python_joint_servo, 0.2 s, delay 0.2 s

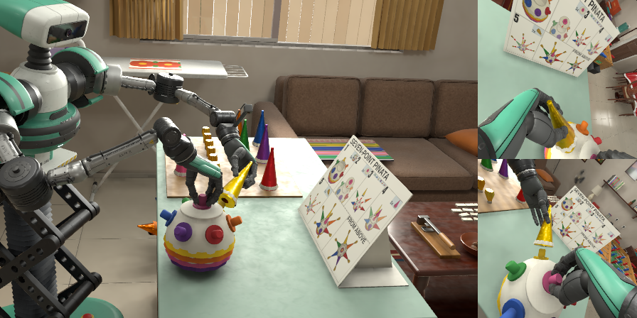R joints 73 40 -50 89 72 -74 -3, 597 -141 187, 0 0 -100, 74 67 0, 14, tips 14 30 124, 22 59 126, 4 59 126, -12 52 122, -28 55 109. L joints 85 41 -82 84 87 -36 105, 652 33 182, 12 -95 -30, -73 -28 62, 23, tips 17 -26 124, 21 -63 126, 3 -65 125, -12 -57 121, -28 -59 109. Torso joints 239. Base. Camera 977 -1318 801, -22 90 -37, 96 27 7
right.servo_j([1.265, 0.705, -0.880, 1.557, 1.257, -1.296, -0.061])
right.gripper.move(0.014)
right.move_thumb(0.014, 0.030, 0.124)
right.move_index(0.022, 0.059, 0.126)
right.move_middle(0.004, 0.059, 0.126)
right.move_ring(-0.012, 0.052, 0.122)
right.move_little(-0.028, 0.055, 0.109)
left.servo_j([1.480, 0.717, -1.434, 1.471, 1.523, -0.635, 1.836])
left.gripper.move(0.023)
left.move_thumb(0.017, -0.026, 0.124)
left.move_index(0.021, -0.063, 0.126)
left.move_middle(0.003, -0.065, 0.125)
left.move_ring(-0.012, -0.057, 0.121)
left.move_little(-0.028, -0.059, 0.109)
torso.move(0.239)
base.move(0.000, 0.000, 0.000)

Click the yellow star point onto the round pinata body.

right.servo_j([1.263, 0.703, -0.883, 1.554, 1.255, -1.293, -0.061])
right.gripper.move(0.000)
right.move_thumb(0.019, 0.050, 0.117)
right.move_index(0.020, 0.047, 0.121)
right.move_middle(0.005, 0.053, 0.123)
right.move_ring(-0.012, 0.053, 0.122)
right.move_little(-0.027, 0.056, 0.109)
left.servo_j([1.495, 0.725, -1.488, 1.525, 1.419, -0.582, 1.974])
left.gripper.move(0.008)
left.move_thumb(0.018, -0.040, 0.121)
left.move_index(0.020, -0.055, 0.123)
left.move_middle(0.004, -0.060, 0.124)
